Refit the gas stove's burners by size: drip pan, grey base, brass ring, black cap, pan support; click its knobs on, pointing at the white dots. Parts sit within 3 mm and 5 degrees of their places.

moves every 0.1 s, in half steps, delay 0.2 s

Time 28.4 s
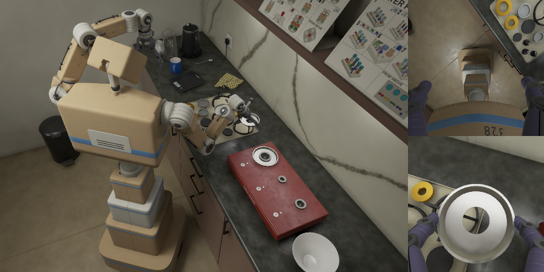C546 R575801571545582535561500421104t500439647i500560647e506792514 L434721591500600500597500476126t500575646i500426647e378666552

R529498399497526501500
R527500398498526499500
R527498398498526499500
R530498397500528500500
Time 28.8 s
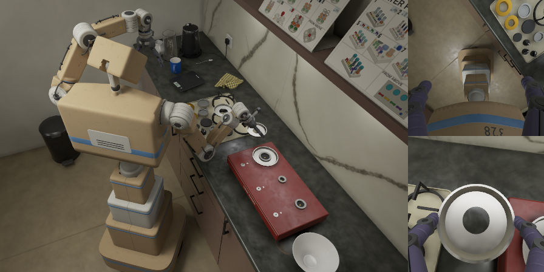C546 R581801549551582527546501411104t500439647i500560647e505794506 L434721591500600500597500476126t500575646i500426647e378666552

R529498399500528500500
R530498397498528499500
R530498397498528499500
R529498399498528499500
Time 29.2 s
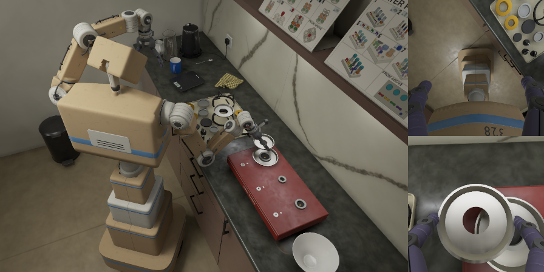C546 R588801527555582516527501404104t500439647i500560647e506794499 L434721591500600500597500476126t500575646i500426647e378666553

R529498399498528499500
R529496399498526499500
R529498399498526499500
R527500402498524499500
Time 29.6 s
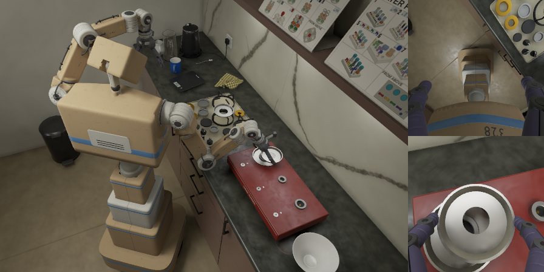C546 R596802505557582504507500400104t500439647i500560647e508793493 L434721591500600500597500476126t500575646i500426647e378666553

R525502408500522500500
R521504419500520500500
R517506437498516499500
R511508459498510499500
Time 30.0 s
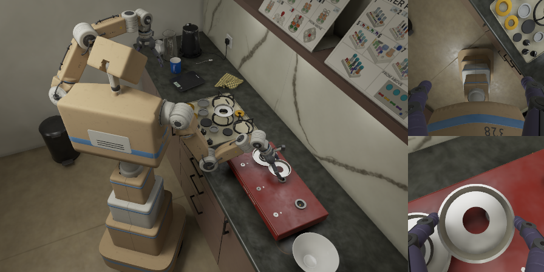C546 R602803485557582495490501400104t500439647i500560647e512791490 L434721591500600500597500476126t500575646i500426647e378666553

R504508478
R500502491
R497498496
hold
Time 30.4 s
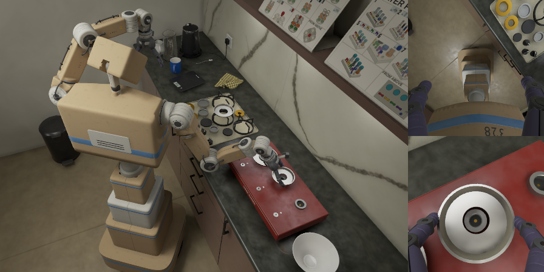C546 R604805479556582492486500401104t500439647i500560647e513791490 L434721591500600500597500476126t500575646i500426647e378666553

hold
R498498499
R497502501
R497506501
R498506499
R498506499
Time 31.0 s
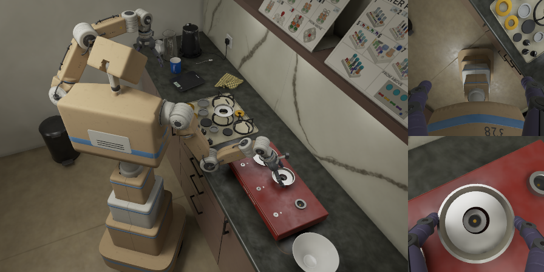C546 R604806479557582492486500401104t500439647i500560647e512791490 L434721591500600500597500476126t500575646i500426647e378666553

R497508501
R497508501
R498508499
R496506498
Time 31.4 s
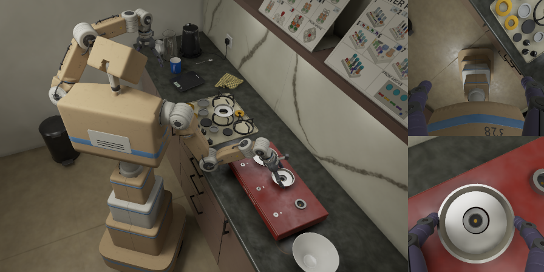C546 R604808479557582492486500401104t500439647i500560647e511791491 L434721591500600500597500476126t500575646i500426647e378666553

R496506498
R498506499
R498506499
R496504498t500509501i500485502
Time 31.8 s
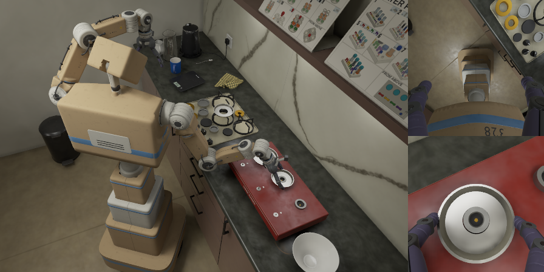C546 R604811479557582492486500401104t500439647i500560647e511792492 L434721591500600500597500476126t500575646i500426647e378666553

Rt500501500i500500501
Rt500498500i500502500
Rt500496500i500504500
Rt500493500i500506500
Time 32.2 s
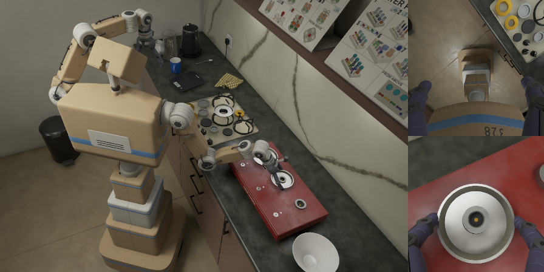C546 R604812479557582492486500401108t500438646i500562647e510792493 L434721591500600500597500476126t500575646i500426647e378666553

Ri500506500
Ri500503500
hold
hold
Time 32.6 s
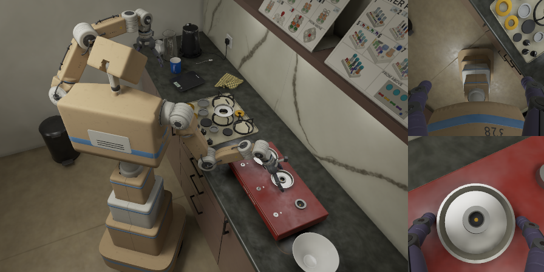C546 R604812479557582492486500401121t500431646i500568647e510792493 L434721591500600500597500476126t500575646i500426647e378666553

hold
Rt500501500
hold
Ri500500499
R498490499
R497478501
R493460510t500493499i500507499
R488442525500496500500
R481440549500490500500i500506500
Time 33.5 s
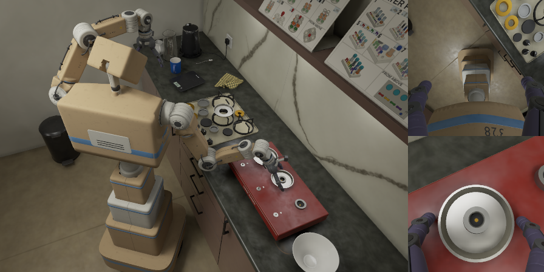C546 R604809480557582492486500401119t500432646i500568646e511791490 L434721591500600500597500476126t500575646i500426647e378666553

R472452575500486500500
R467466595500482500500e500502504
R464484601502480501500
R462494602502480501500
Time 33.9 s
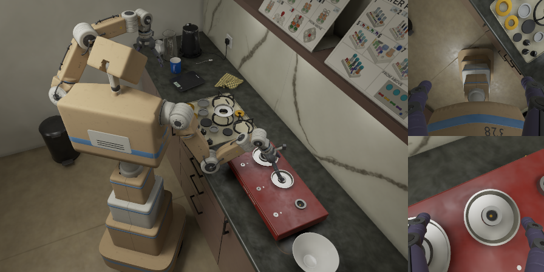C546 R599798493557582496494499400126t500425645i500575646e512791487 L434721591500600500597500476126t500575646i500426647e378666553

R461500603502478501500
R459502602502478501500
R456502603503478499500
R456502601503476499500
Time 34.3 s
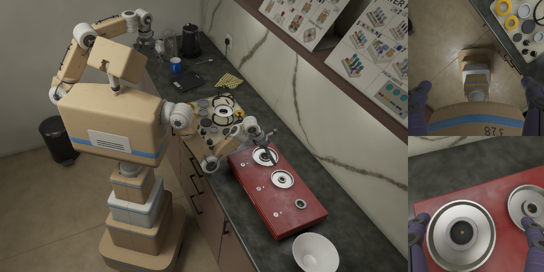C546 R591798515557582504509499400126t500425645i500575646e511792489 L434721591500600500597500476126t500575646i500426647e378666553

R454502600502476501500
R453502602502476501500
R451502601502476501500
R447502601502476501500
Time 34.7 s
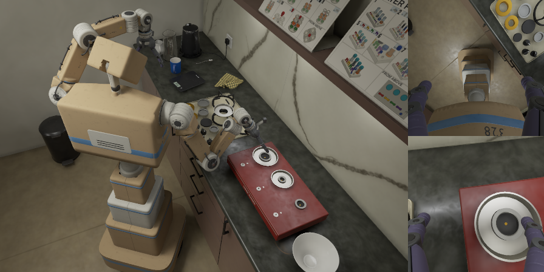C546 R582799538555582514525499403126t500425645i500575646e511792493 L434721591500600500597500476126t500575646i500426647e378666552

R446502598503476499500
R445502595503476499500
R443502595502476501500
R440502596502478501500
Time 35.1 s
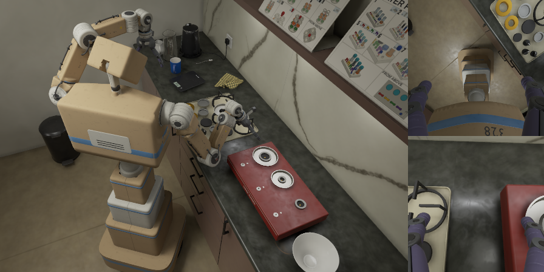C546 R571801559553582523541499409126t500425645i500575646e512791499 L434721591500600500597500476126t500575646i500426647e378666552

R437502594502478501500
R436502591502478501500
R436500591502478501500
R436500591502478501500
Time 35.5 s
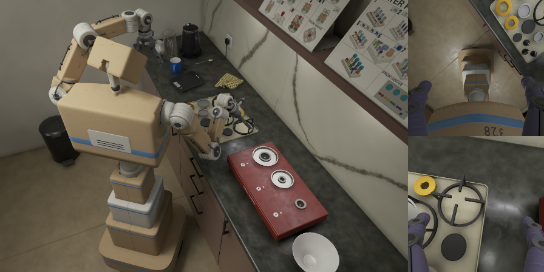C546 R558802580548582531555499416126t500425645i500575646e513790509 L434721591500600500597500476126t500575646i500426647e378666552

R436502587502480501500
R441500580502482501500
R451500565502486501500
R461498548502490501500
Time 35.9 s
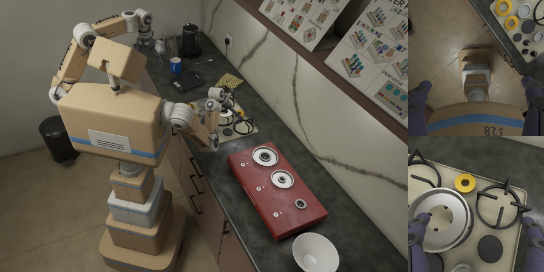C546 R545804599543582537567499425126t500425645i500575646e511788520 L434721591500600500597500476126t500575646i500426647e378666552

R474498530502492501500
R487498514
R494496504
hold
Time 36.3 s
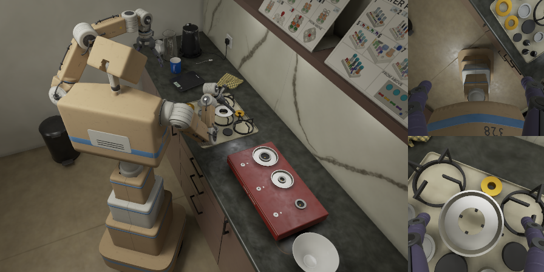C546 R538804609540582541571500430126t500425645i500575646e509786525 L434721591500600500597500476126t500575646i500426647e378666552

hold
R497506501501500498500
R499518502
R500532500
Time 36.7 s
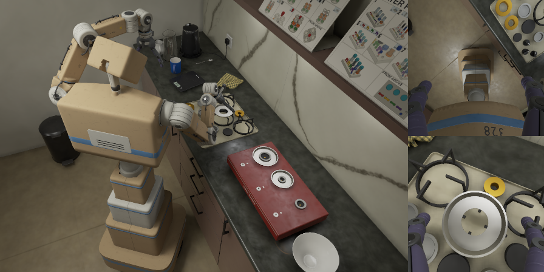C546 R538805610540582541572500430126t500425645i500575646e509787525 L434721591500600500597500476126t500575646i500426647e378666552

R498540499
R496534498
R496520498
R496508498
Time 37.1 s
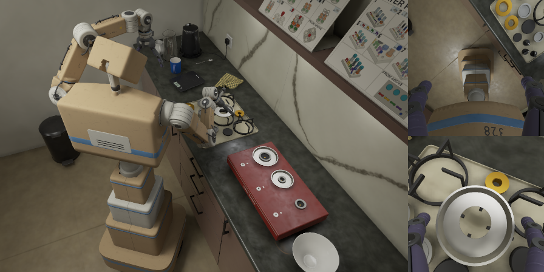C546 R538813610540582541572500430126t500425645i500575646e508788522 L434721591500600500597500476126t500575646i500426647e378666552

hold
hold
Rt500506501i500494501
Ri500494500
Rt500506500i500495500
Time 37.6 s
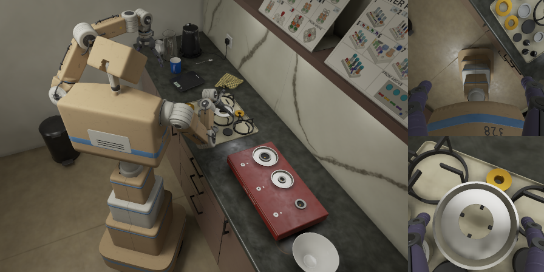C546 R538814610540582541572500430126t500426646i500574647e508788522 L434721591500600500597500476126t500575646i500426647e378666552

Rt500504500i500496500
Rt500499500i500499500
Rt500506502i500487503
Rt500514504i500476505
Rt500520504i500469504
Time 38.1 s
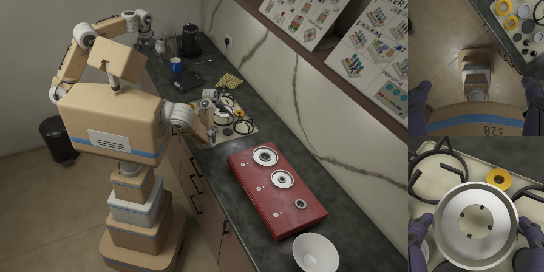C546 R538814610540582541572500430121t500430646i500568647e508788522 L434721591500600500597500476126t500575646i500426647e378666552

Rt500520504i500472504
Rt500521503i500471503
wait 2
R500484496
R503470490
R516458472500506500500
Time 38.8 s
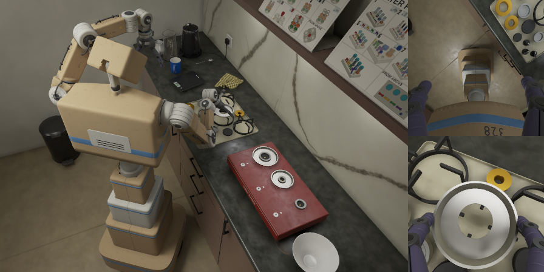C546 R538814610540582541572500430117t500432647i500566648e508788522 L434721591500600500597500476126t500575646i500426647e378666552

R529450450500512500500
R544456428500516500500
R553470414500518500500e511508459
R556482407500520500500e508510451
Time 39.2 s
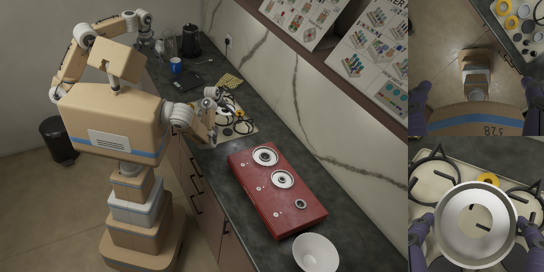C546 R543806602542582539568500426117t500432647i500566648e511788518 L434721591500600500597500476126t500575646i500426647e378666552

R556488407498522499500e511506450
R557492405498524499500e512504448
R555494405498526499500e509502449
R556494403498526499500e508502451
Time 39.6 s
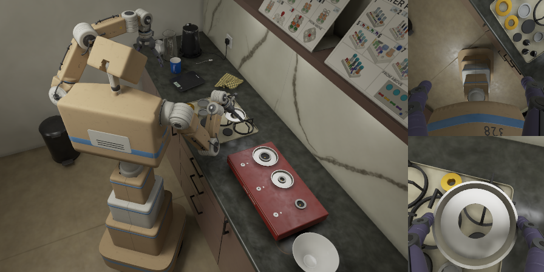C546 R556802582547582532556500417117t500432647i500566648e512790507 L434721591500600500597500476126t500575646i500426647e378666552

R556494403499526497500
R553494404498526499500
R552494403500528500500
R550494402500528500500
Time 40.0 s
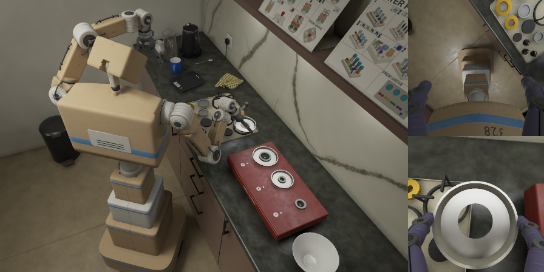C546 R568802561553582523539500408117t500432647i500566648e513791496 L434721591500600500597500476126t500575646i500426647e378666552

R550494402498526499500
R550494402498526499500
R549494399498528499500
R547494398498528499500
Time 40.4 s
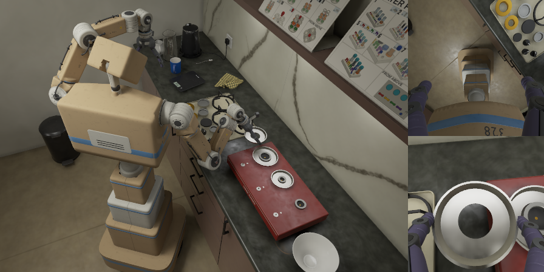C546 R580801540556582513521501402117t500432647i500566648e512791489 L434721591500600500597500476126t500575646i500426647e378666553

R546494400499526497500
R545494398499524497500
R543494398498524499500
R542494396498524499500
